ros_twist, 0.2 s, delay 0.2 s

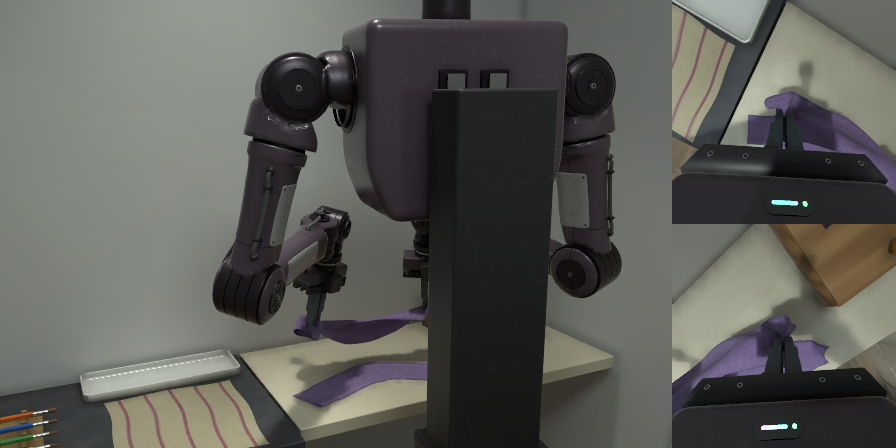R 441 -131 134, 19 -7 -98, -36 -93 0, 3. L 409 137 133, 14 16 -98, 58 -81 -5, 3. Base. Camera -888 384 601, 96 -22 -20, -23 -97 -1

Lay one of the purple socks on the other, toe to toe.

right_twist: {linear: {x: -0.060, y: -0.007, z: -0.043}, angular: {x: 0.00, y: 0.00, z: 0.00}}
right_gripper: {position: 0.003}
left_twist: {linear: {x: -0.059, y: -0.010, z: -0.044}, angular: {x: 0.18, y: 0.15, z: -0.05}}
left_gripper: {position: 0.003}
cmd_vel: {linear: {x: 0.000, y: 0.000}, angular: {z: 0.00}}
